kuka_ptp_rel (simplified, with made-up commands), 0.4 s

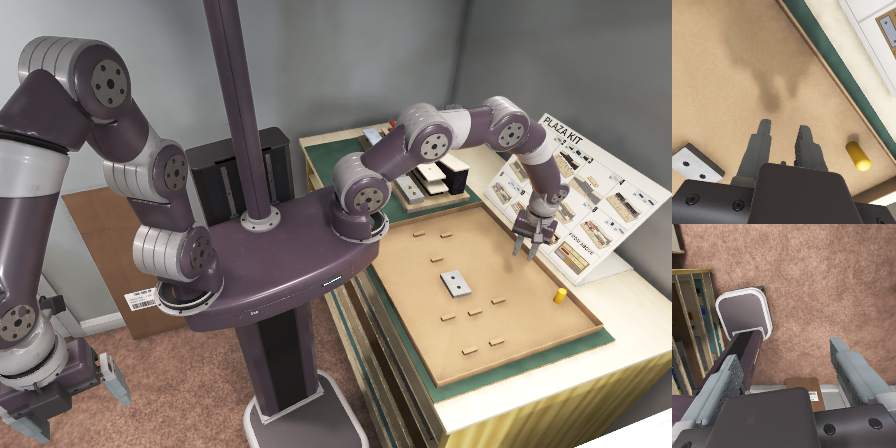R joints 44 -4 9 128 0 47 -44, 247 -369 352, 0 0 -100, 0 -100 0, 94. L joints 75 53 26 65 -1 37 44, 179 652 96, -1 0 -100, 87 49 -1, 28. Torso joints 944. Base. Camera 643 -167 919, -67 34 -66, 47 88 -2

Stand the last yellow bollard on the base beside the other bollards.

L: PTP_REL {A1 -9.12, A2 10.51, A3 -6.83, A4 -11.60, A5 0.54, A6 7.86, A7 11.36}
